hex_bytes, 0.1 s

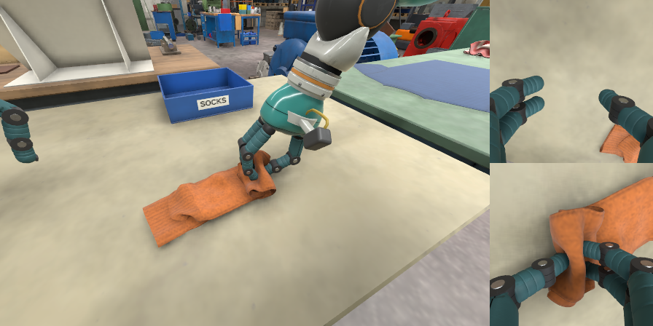R 28 219 224, -35 94 -6, -92 -35 -19, 8, tips 0 -11 141, 12 15 144, -12 15 144. L -310 143 148, 0 100 0, 59 0 81, 54, tips 0 36 145, 12 -35 147, -12 -35 147. Base. Head -28 42. Camera 243, 0 67 74, 100 0 0

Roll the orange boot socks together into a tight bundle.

80580C7FA7DF80D805FFF800800800800800800800800800800800800800800800915800800800800800800800800800800800800800800
